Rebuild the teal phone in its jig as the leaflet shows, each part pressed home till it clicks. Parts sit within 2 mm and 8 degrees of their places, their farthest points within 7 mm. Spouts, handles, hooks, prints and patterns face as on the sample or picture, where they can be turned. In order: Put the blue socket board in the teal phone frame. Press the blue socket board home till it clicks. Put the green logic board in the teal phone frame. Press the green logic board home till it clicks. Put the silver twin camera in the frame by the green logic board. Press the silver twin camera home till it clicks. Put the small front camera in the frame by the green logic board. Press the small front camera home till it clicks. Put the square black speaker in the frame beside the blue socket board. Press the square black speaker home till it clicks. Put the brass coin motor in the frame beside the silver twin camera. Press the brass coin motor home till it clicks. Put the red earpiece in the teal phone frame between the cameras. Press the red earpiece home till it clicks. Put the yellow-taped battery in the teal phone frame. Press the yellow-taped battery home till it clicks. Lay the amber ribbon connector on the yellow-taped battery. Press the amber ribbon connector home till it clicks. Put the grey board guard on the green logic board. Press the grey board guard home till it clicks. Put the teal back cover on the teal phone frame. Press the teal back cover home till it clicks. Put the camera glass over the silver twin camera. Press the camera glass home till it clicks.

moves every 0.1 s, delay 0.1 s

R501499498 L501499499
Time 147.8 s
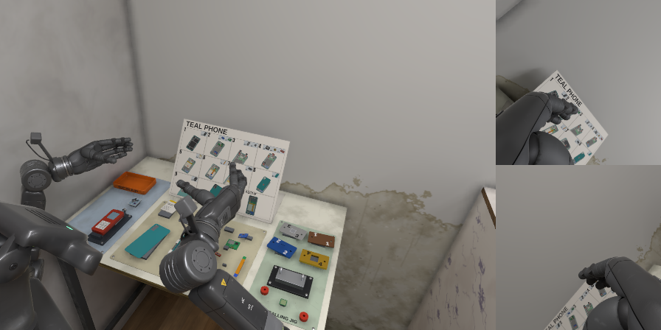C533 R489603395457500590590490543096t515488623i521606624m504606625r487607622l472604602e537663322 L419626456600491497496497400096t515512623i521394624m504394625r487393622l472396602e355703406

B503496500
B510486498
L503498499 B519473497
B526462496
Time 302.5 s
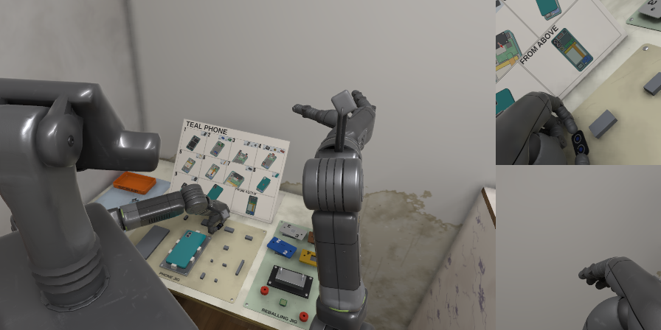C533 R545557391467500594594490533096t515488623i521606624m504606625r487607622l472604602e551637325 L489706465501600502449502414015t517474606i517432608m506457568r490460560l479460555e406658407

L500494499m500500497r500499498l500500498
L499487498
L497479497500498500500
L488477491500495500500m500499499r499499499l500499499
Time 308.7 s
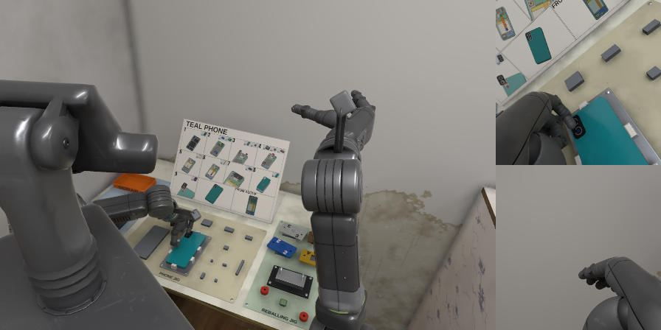C533 R544557390467500594594490533096t515488623i521606624m504606625r487607622l472604602e551637325 L463698443496599488466488407036t515490614i515422613m506457574r490460566l479461560e382649399

L499512495i500485505
L499505496t501494493i501499496
L500497497i501501494
L500485500500500501500t500495494i501503494
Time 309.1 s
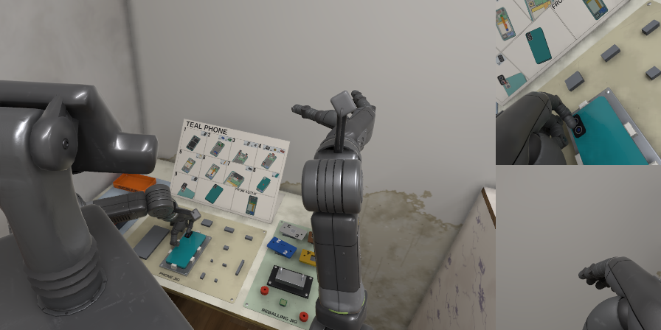C533 R544557391467500594594490533096t515488623i521606624m504606625r487607622l472604602e551637325 L463697442496599487466486407036t516488613i515419614m506457574r490460566l479461560e382649400

L500470503508500497500t499499499i499503499
L498465504513500495500t500493499i501507498m500500498r500500498l500500498
L495465508515500495500t500498499i500501499m500499500r500500499l500501500
L491468515515500495500t501494498i501505498m500500498r500500498l500500498
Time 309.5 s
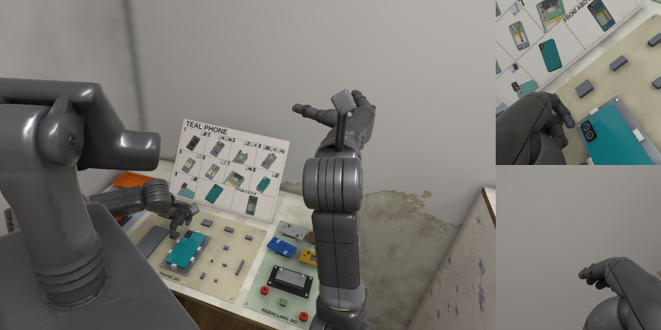C533 R545557391467500594594490533096t515488623i521606624m504606625r487607622l472604602e551637325 L462687444499600497466497406025t516481607i516425608m506457573r490460565l479461559e378645399

L488471522515500495500t500503500i499497500m500500501r500500501l500500501
L487475523514500495500i500498500m500500501
L489480520512500496500
L492486515509500497500e492497491
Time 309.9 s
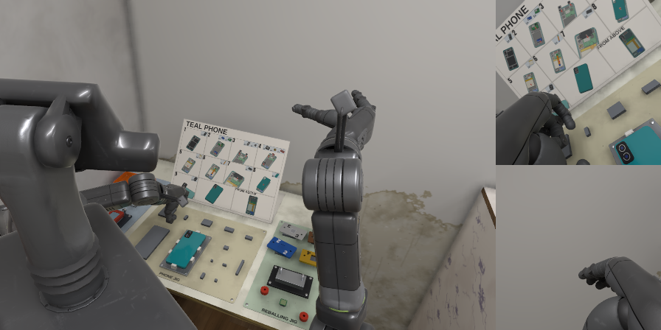C533 R544557391467500594594490533096t515488623i521606624m504606625r487607622l472604602e551637325 L458677453506598517466518408027t516482607i516424607m506456574r490460566l479461559e372643394

L495490510506500498500
L498494506504500499500
hold
hold
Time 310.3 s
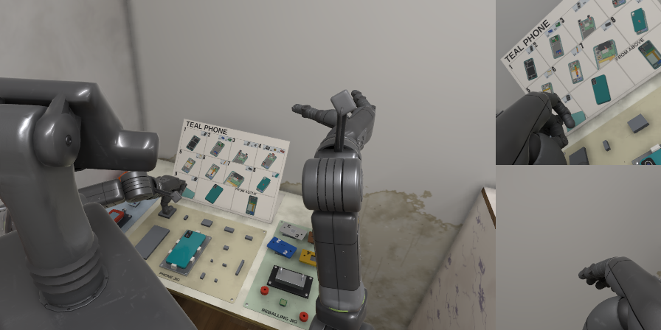C533 R544557391467500594594490533096t515488623i521606624m504606625r487607622l472604602e551637325 L456673457509597524467525409028t516483607i516423608m506456574r490460566l479461560e371642393

hold
hold
hold
hold
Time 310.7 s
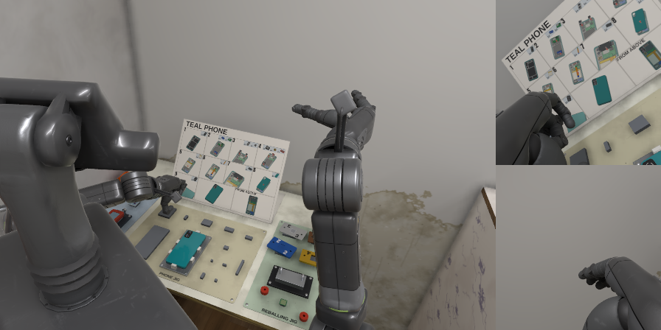C533 R544557391467500594594490533096t515488623i521606624m504606625r487607622l472604602e551637325 L456673457509597524467526409028t516483607i516423608m506456574r490460566l479461560e371642393

hold
hold
hold
hold
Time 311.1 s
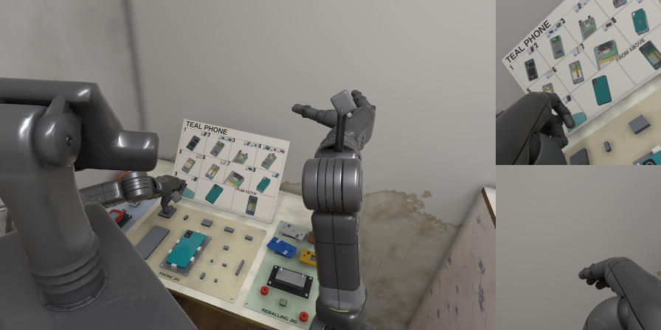C533 R544557391467500594594490533096t515488623i521606624m504606625r487607622l472604602e551637325 L456673457509597524467526409028t516483607i516423608m506456574r490460566l479461560e371642393

done
